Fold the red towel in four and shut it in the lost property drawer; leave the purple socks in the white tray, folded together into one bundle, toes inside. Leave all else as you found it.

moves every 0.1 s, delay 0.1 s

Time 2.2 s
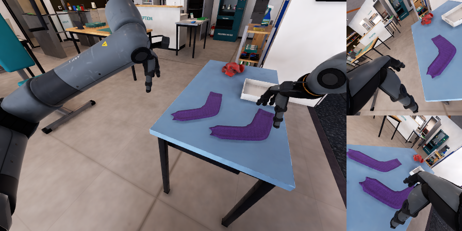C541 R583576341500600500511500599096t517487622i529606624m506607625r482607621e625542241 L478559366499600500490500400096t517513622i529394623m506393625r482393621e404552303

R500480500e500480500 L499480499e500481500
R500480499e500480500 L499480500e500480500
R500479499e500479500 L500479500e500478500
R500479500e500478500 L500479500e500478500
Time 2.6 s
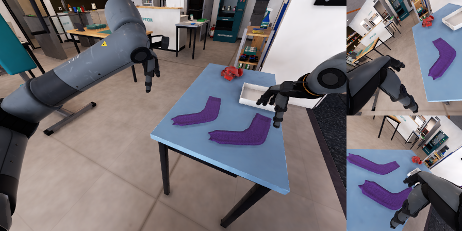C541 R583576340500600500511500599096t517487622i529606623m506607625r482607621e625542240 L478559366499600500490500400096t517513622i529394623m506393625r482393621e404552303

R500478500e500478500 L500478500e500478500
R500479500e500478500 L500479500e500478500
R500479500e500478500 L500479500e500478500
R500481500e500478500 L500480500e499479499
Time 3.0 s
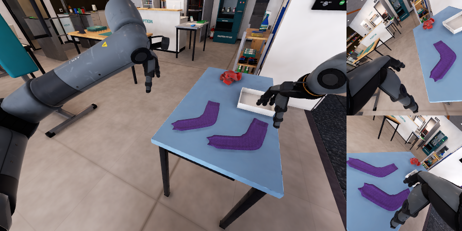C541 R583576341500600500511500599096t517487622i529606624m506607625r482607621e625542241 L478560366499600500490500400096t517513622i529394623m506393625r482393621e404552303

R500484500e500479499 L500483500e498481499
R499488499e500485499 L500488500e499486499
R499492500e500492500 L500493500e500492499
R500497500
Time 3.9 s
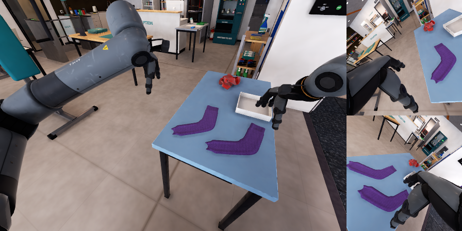C541 R583577341500600500511500599096t517487622i529606624m506607625r482607621e625543240 L478561366499600500490500400096t517513622i529394623m506393625r482393621e403553303

R490502501500501506500
R481504501501501511500
R472504502501502517500e501506501
R464504501500503524500e500506502
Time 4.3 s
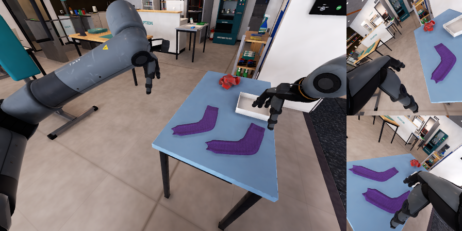C541 R576579341488599501512500599096t517487622i529606623m506607625r482607621e625545241 L478561366499600500490500400096t517513622i529394623m506393625r482393621e403553302

R457502501499505530500e500509503
R452498501497508536500e500511503
R449492502494511542500e500513504
R450486503491513547500e501517503
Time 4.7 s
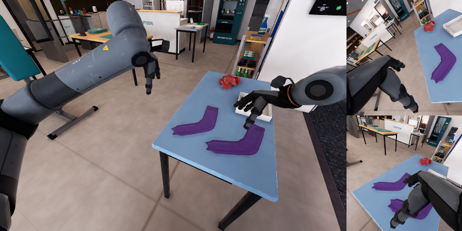C541 R555578342444583502519511598096t517487622i529606623m506607625r482607621e625550243 L478561366499600500490500400096t517513622i529394623m506393625r482393621e403553303

R456479505488516552500e500518502
R465474509483520556500e500521500
R479472515478523560500e499523500
R495475522473526563500e498524500
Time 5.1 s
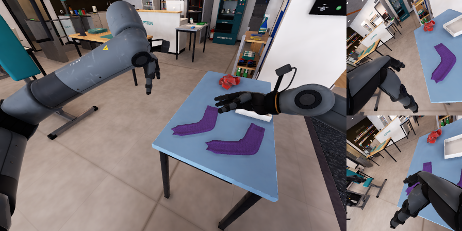C541 R537567345403520512521547586096t517487622i529606623m506607625r482607621e625559244 L478561366499600500490500400096t517513622i529394623m506393625r482393621e403553302

R510480527469527564500e498523499
R520481526469525563500
R527485524468523562500
R532492522468521562500
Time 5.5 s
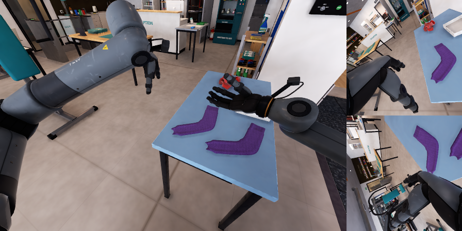C541 R543555358433450555481583552096t517487622i529606623m506607625r482607621e624567243 L478561366499600500490500400096t517513622i529394623m506393625r482393621e403553302

R532502518469519562500
R531512513469517562500e493525498
R530520509469516562500e493522497
R526528505470516560500e493522496
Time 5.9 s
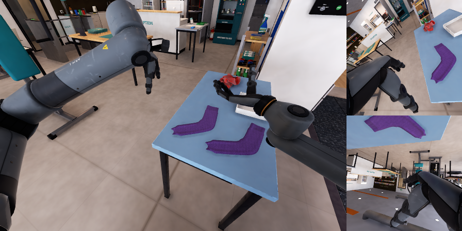C541 R559558366504456590422555530096t517487622i529606623m506607625r482607621e621578242 L478561366499600500490500400096t517513622i529394623m506393625r482393621e403553302

R521535501471516559500e492522496
R515539497472516557500e492520496
R510542493473516554500e492519495
R505541489475516550500e492518494
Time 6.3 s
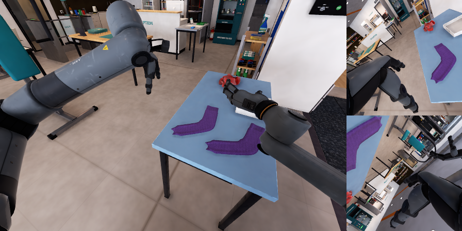C541 R569576366540519590410491542096t517487622i529606623m506607625r482607621e618587240 L478561366499600500490500400096t517513622i529394623m506393625r482393621e403553302

R501539486476516546500e492517494
R497536484477515542500e492515494
R494531484479515537500e493513495
R492527484481514532500e493512496
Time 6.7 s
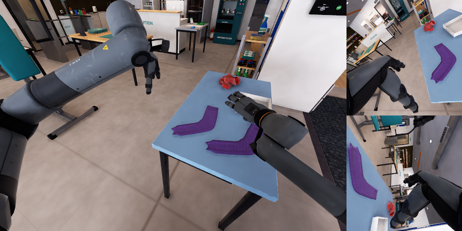C541 R569595359527571565442458570096t517487622i529606623m506607625r482607621e614594237 L478561366499600500490500400096t517513622i529394623m506393625r482393621e403553303

R492523485483513527500e494510496
R492520486485511523500e495508496
R493515488488509519500e496507496
R495511490491507514500e497505497
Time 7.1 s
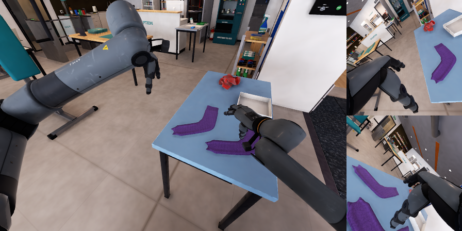C541 R564605352504591542474461588096t517487622i529606623m506607625r482607621e612598236 L478561366499600500490500400096t517513622i529394623m506393625r482393621e403553302

R496508493493505510500e497503498
R497504496496503505500e498502500
hold
R500500500500500500500
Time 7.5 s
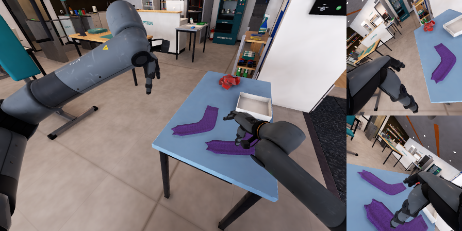C541 R562608349495594534485466593096t517487622i529606623m506607625r482607621e611599235 L478561366499600500490500400096t517513622i529394623m506393625r482393621e403553303

hold
hold
L492518497504503499500t500498501i500502501m500502500r500502500
L484536494508506498500t500493502i499507501m500508500r501508500
L479544493509506497500t500489501i499511501m500512500r501512500
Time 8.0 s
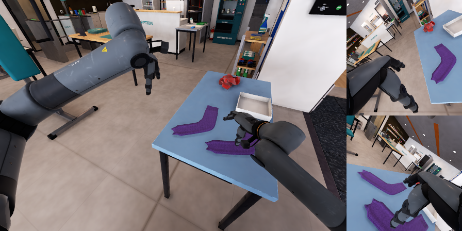C541 R562608349494594534485466593096t517487622i529606623m506607625r482607621e611599235 L476564366500600503488502401096t517512622i529394624m506393625r482394621e400555300

L479543493509506497500t500489501i499512500m500512500r501512500
L481544493509507498500t500488500i499511500m500512500r501512500
L482543494509507498500t500489500i499512500m500512500r501512500
L482543494509506498500t500489500i499512500m500512500r501512500e476508460
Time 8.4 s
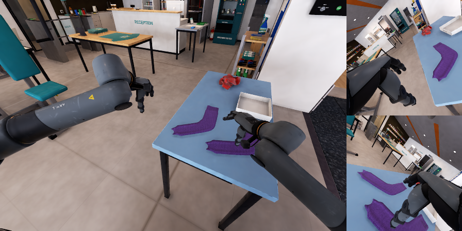C541 R563608349495594534485466593096t517487622i529606623m506607625r482607621e611599235 L467585363505598518477518404070t517497624i527411625m506410625r484411621e384566280

L480544494509506497500t500489500i499510500m500511500r501510500
L480543494509506497500i500503500m500502500r500505500
L482540494508506498500t500501500i500501500m500501500
R500500500 L490526496505504499500t500498500i500502500m500502500r500501500
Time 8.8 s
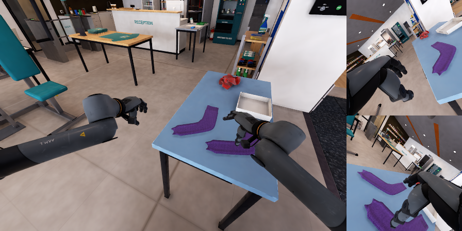C541 R563608349495594534485466593096t517487622i529606623m506607625r482607621e612598235 L460603360511595530469532410048t517485624i526421625m506420625r485421621e377569264

L496510499t500491499i500506499m500504499
Lt501477496i499513498m500507499r500501500
Lt500499500i500501500m500501500
Lt500507501i500495501
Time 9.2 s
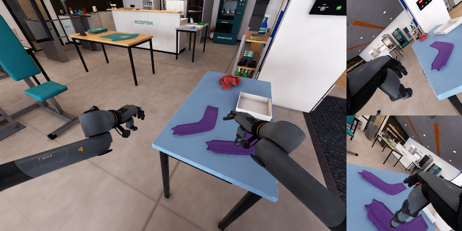C541 R562608349495594534485466593096t517487622i529606623m506607625r482607621e611599235 L458608359512594532467534412028t517472622i526430624m506425624r485422621e376570262

B502500504
B506500512
Lm500499500 B511500522
R499501502 B515500531
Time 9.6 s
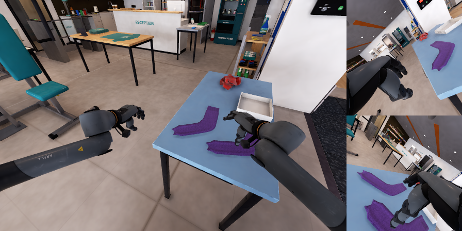C541 R562608349495594534485465593096t517487622i529606623m506607625r482607621e611599238 L458608360512594532467534412043t517483624i526423625m506424624r485422621e376570263

L499501501 B518501539
B522501546
R499499500 B526501552
L499500500 B529502557
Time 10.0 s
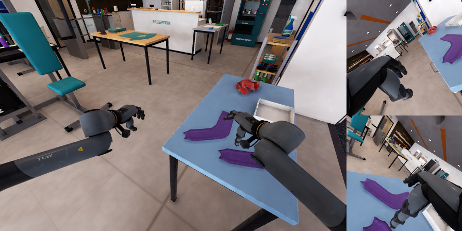C541 R562608349495594534485465593096t517487622i529606623m506607625r482607621e611599235 L458608359512594532467534412044t517483624i526423625m506423624r485422621e376570262

B532502564
R499500501 B535502569
R498500501 B537503572
B538503577
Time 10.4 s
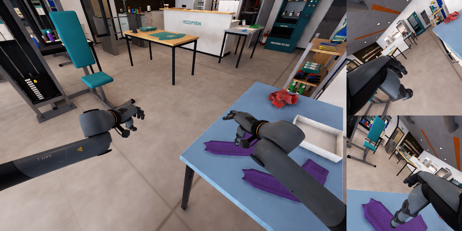C541 R562608349495594534485466593096t517487622i529606623m506607625r482607621e610599241 L457608359512594532467534412044t517483624i526423625m506423624r485422621e375570260

B539503579
L498500500 B540503579
B541503582
B541504582
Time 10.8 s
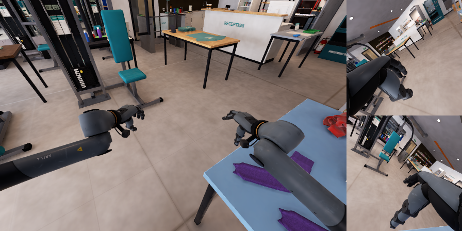C541 R562608349495594534485466593096t517487622i529606623m506607625r482607621e610599242 L457608359512594532467534412044t517483624i526423625m506423624r485422621e374570260

R499500500 B541504581
B540503578
B538503574
B537503572
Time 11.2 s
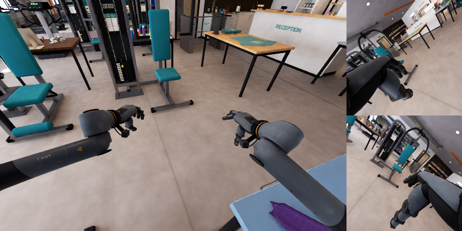C541 R562608349495594534485466593096t517487622i529606623m506607625r482607621e611599241 L457608359512594532467534412044t517483624i526423625m506423624r485422621e375570260

B535503569
L500500500 B532502562
B528502556
R501499498 L501499499 B525502550
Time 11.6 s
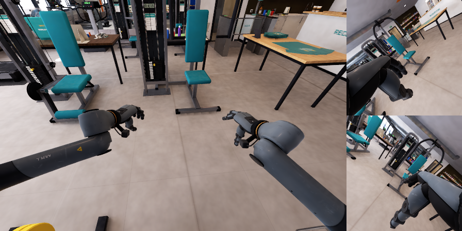C541 R562608349495594534485466593096t517487622i529606623m506607625r482607621e611599239 L457608359512594532467534412044t517483624i526423625m506423624r485422621e375570260

B522502544
B519501535
B514501527
B510501520
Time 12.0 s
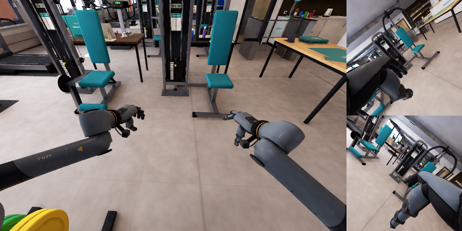C541 R562608349495594534485466593096t517487622i529606623m506607625r482607621e611599236 L458608359512594532467534412044t517483624i526423625m506423624r485422621e376570261

R501499498 L501499498 B506501514
R501499498 L502499499
hold
hold
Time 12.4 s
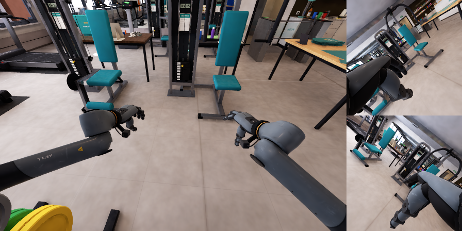C541 R562608349495594534485466593096t517487622i529606623m506607625r482607621e611599235 L458608359512594532467534412044t517483624i526423625m506423624r485422621e376570262

hold
L499500500
R500500500
hold
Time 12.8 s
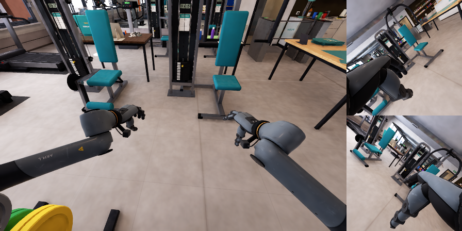C541 R562608349495594534485466593096t517487622i529606623m506607625r482607621e611599235 L458608359512594532467534412044t517483624i526423625m506423624r485422621e376570262

hold
B500500500
B501500499
B504500497
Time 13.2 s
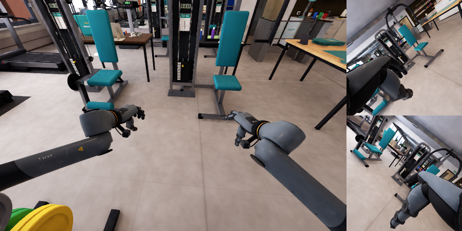C541 R562608349495594534485466593096t517487622i529606623m506607625r482607621e611599235 L458608359512594532467534412044t517483624i526423625m506423624r485422621e376570262

B507500494
B511500490
B515500486
B518500483
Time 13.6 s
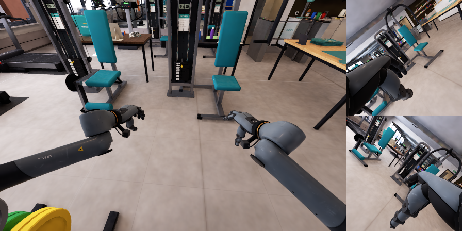C541 R563608349495594534485466593096t517487622i529606623m506607625r482607621e611599235 L458608359512594532467534412044t517483624i526423625m506423624r485422621e376570263

B521499480
R501500500 L501500501 B524499477
B528499475
B531499473
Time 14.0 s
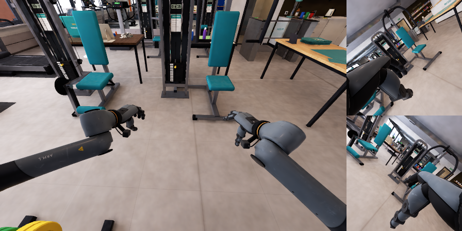C541 R563608349495594534485465593096t517487622i529606623m506607625r482607621e611599235 L458608360512594532467534412044t517483624i526423625m506423624r485422621e376570263

B534498470
B538498467
L501500500 B541498467
B543498467
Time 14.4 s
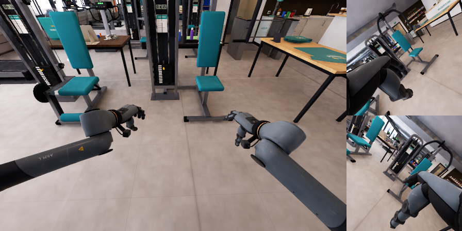C541 R563608349495594534485466593096t517487622i529606623m506607625r482607621e611598235 L458608360512594532467534412044t517483624i526423625m506423624r485422621e376570263

B546497464
B549497462
B552497463
B554497463
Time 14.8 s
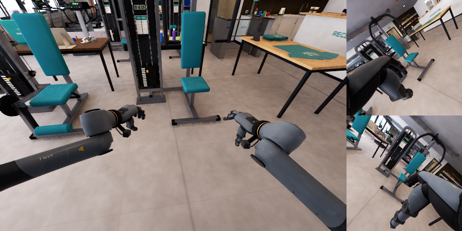C541 R563608349495594534485466593096t517487622i529606623m506607625r482607621e612598235 L458608359512594532467534412044t517483624i526423625m506423624r485422621e376571263

B557497461
B559497459
B561497458
B563496456
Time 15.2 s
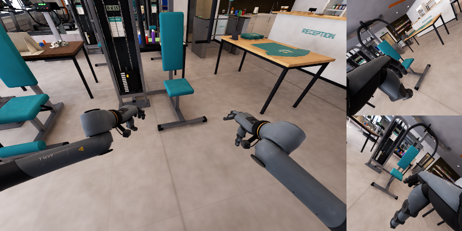C541 R563608349495594534485466593096t517487622i529606623m506607625r482607621e612598235 L458608359512594532467534412044t517483624i526423625m506423624r485422621e377571263

B565496455
B567496455
B568496455
B569496453
